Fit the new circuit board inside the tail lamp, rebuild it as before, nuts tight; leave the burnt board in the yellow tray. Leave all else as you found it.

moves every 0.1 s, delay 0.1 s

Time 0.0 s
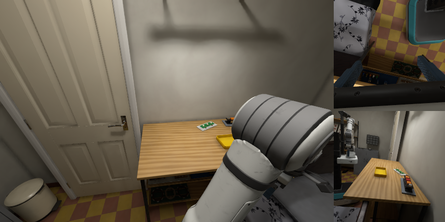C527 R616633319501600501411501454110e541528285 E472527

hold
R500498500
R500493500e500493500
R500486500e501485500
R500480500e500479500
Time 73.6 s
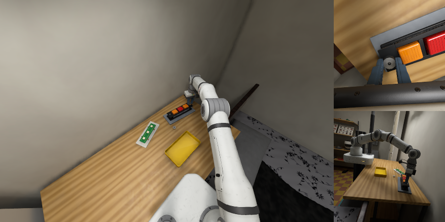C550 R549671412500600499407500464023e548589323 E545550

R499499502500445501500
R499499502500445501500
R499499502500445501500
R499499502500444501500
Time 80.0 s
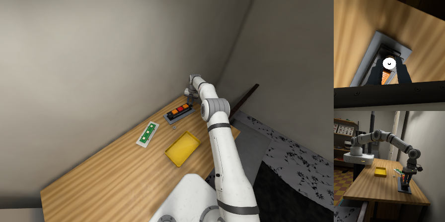C550 R549670413500600499595500469025e548589323 E545550

hold
hold
R500499501500523500510
R500499500500546500507
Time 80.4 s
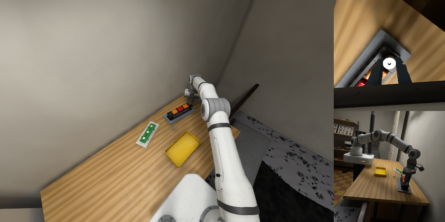C550 R549670413500600500598500479025e548589323 E545550

R500499500501556499500
R500499500501557499500
R500500500500556500500
R500500500500555500500
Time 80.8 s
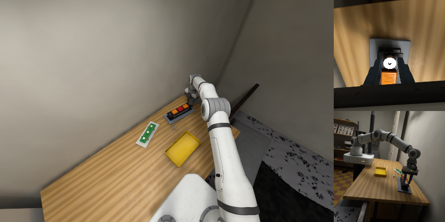C550 R549670413500600500557500418032e548588323 E545550

R500500500500556499500
R500499500500556499500
R500500499500556500500
R500500500501556500500
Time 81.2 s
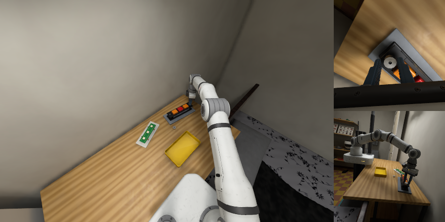C550 R549670413500600500478500403032e548589323 E545550

R500500500501556499500
R500500499500555499500
R500500500500555500500
R500500500500556500500
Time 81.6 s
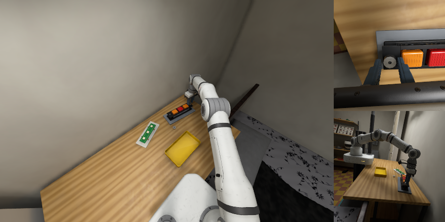C550 R549670413500600500413500451032e548588323 E545550

R500500499500556500500
R500499500500556500500
R500499500500556499500
R500500500500556499500
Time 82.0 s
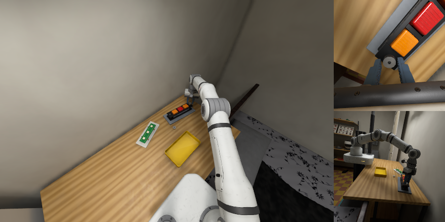C550 R549670413500600500405500532032e548589323 E545550

R499500500501555500500
R500499500501555500500
R501499500500556499500
R500501500500556499500
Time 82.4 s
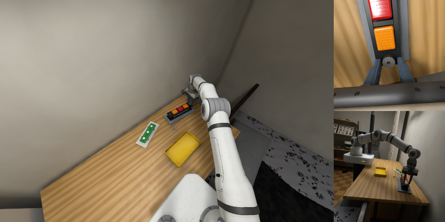C550 R549670413500600500460500591032e548588323 E545550

R499501500501556500500
R500500499501556500500
R501500499500556500500
R500500500500548500488
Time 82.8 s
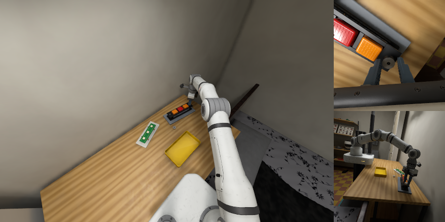C550 R549670413500600500541500591032e548588323 E545550

R500500500500509500500
R499499500500468500500
R500500500500448500500
R501500501500444500500
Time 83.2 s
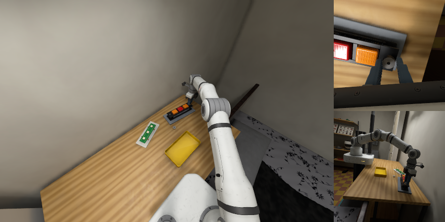C550 R548670413500600500555500583024e548589323 E545550

R501500501500444500500
R501500501500444501500
R501500501500444501500
R501500501500444500500
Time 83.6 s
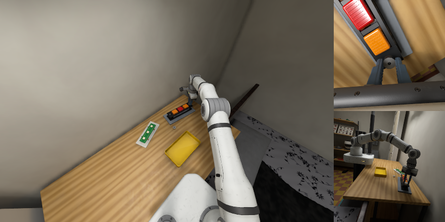C550 R548670413500600500476500597024e548589323 E545550

R501500501500443500500
R501500501500443500500
R501500501500444500500
R501500501500444501500
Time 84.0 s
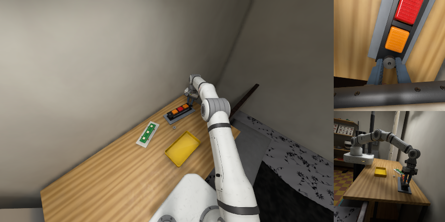C550 R549670413500600500412500547024e548589323 E545550

R501500501500444501500
R501500501500444500500
R500500501500443500500
R500500501500443500500
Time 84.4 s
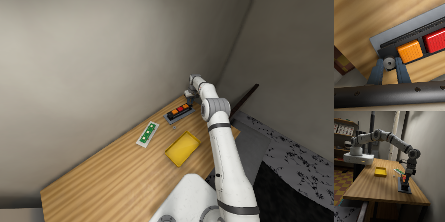C550 R549670413500600500406500467024e548589323 E545550

R500500501500444501500
R500500501500444501500
R500500501500444501500
R500500501500443500500
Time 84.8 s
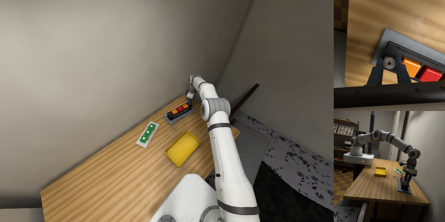C550 R549670413500600500461500408024e548588323 E545550

R500500501500443500500
R500500501500444501500
R500500501500444501500
R500500501500444500500
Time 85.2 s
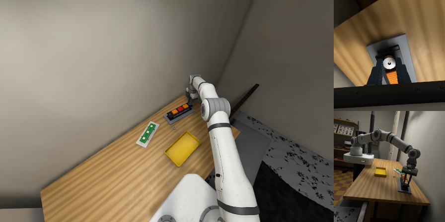C550 R549670413500600500542500409024e548588323 E545550

R500500501500444500500
R500500501500451501510
R500499501500490500509
R500499501500532500500
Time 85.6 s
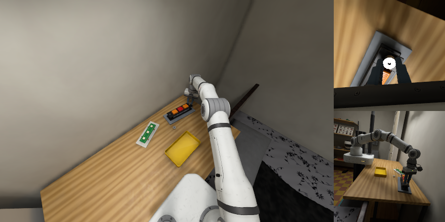C550 R549670413500600500594500467024e548589323 E545550

R500499501501552500500
R501500500501555499500
R500499500500555499500
R500500500500556500500
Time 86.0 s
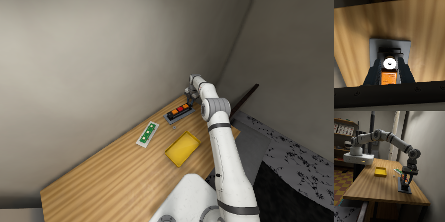C550 R549670413500600500557500418033e548588323 E545550

R500500500500556500500
R500499499500556499500
R500499499500556499500
R500500500501556499500
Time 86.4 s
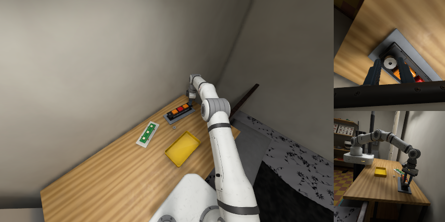C550 R549670413500600500478500403033e548589323 E545550

R500500500501556500500
R500500500500556500500
R500499500500556500500
R500500500500555500500
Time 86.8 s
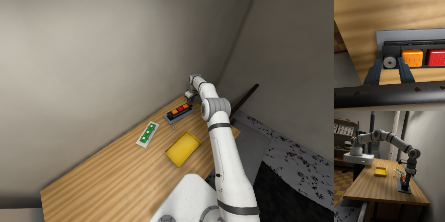C550 R549670413500600500413500451033e548589323 E545550

R500499499500555499500
R500500499500556499500
R499500500500556500500
R500500500500556500500
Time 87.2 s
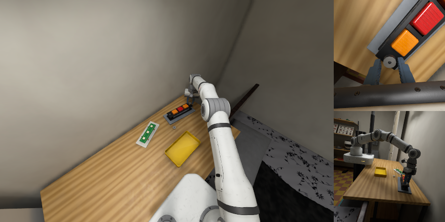C550 R549670413500600500405500532033e548589323 E545550

R501500500501556499500
R500499500501556499500
R499499500500555500500
R500500500500555500500
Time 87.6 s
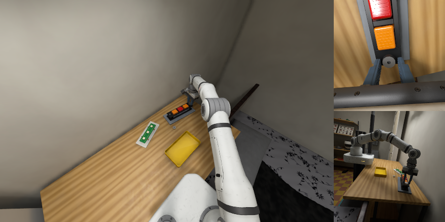C550 R549670413500600500460500592033e548588323 E545550

R500501500500556499500
R500500500501556499500
R500500500501556500500
R500500500501556500500
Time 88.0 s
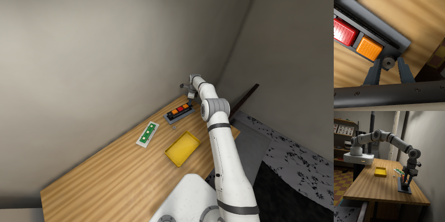C550 R549670413500600500541500591033e548589323 E545550

R500500499500556499500
R499500499500552499500
R500500500500532500500
R501500500500511500500
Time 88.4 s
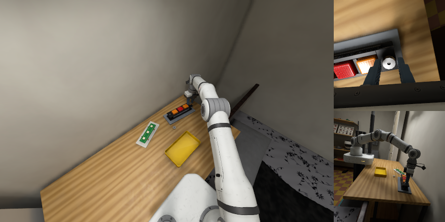C550 R549670413500600500594500533033e548589323 E545550

R500500500500502500500
hold
hold
R500499500500477500487
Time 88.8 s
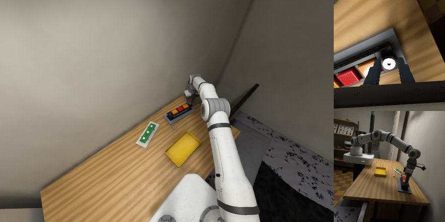C550 R549670413500600500597500523033e548589323 E545550

R501500500500453500500
R500500500500444501500
R501500500500444501500
R501500500500445500500
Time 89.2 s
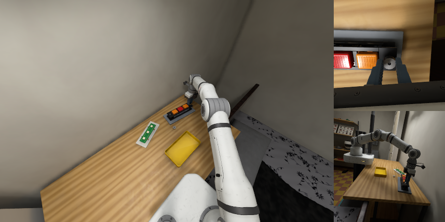C550 R549670413500600500571500570024e548589323 E545550

R502500500500445500500
R502500501500444500500
R502500501500444500500
R502500501500444500500
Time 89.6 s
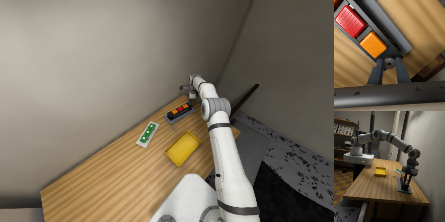C550 R548670413500600500496500600024e548588323 E545550

R502500501500444500500
R502500502500444500500
R501500502500444500500
R501500502500445500500
